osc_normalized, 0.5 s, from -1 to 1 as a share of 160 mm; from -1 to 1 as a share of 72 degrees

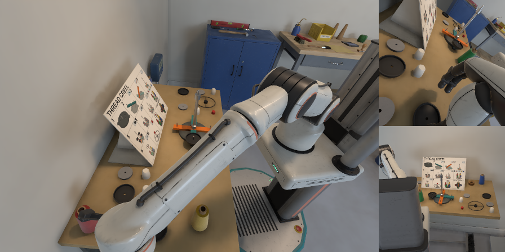R 644 205 65, -1 -1 -100, -48 -88 1, 86, tips 21 13 177, 33 120 178, 9 119 178, -14 57 94, -30 55 84. Base. Camera 634 458 666, -18 -72 -66, -98 18 8

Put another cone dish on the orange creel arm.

[0.032, 0.102, -0.107, 0.002, 0.002, 0.020, -0.26, 0.000, 0.000, 0.000, 0.000, 0.000, 0.000, 0.000, 0.000, 0.000, 0.000, 0.000, 0.000, 0.000, 0.000, 0.000, 0.000, 0.000, 0.000]
